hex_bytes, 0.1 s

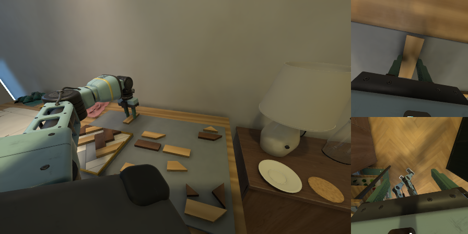R 364 299 -325, 1 100 0, 0 0 -100, 110. L -275 413 671, 0 100 0, 95 0 -32, 38. Base. Head 55 32. Camera 447, 0 53 85, 100 0 0

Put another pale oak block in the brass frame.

8008008008008008000008018017CD800800800FFF800800800800800
